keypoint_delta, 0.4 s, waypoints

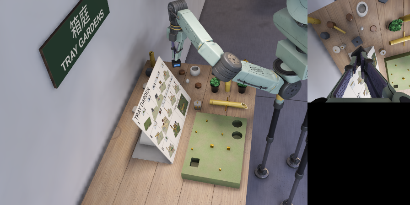R 13 1005 1362, -8 99 -7, 82 3 -57, 9. Base. Camera 2091, -7 69 72, 100 10 0

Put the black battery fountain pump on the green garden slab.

R517487401510501489501500507 B500500500
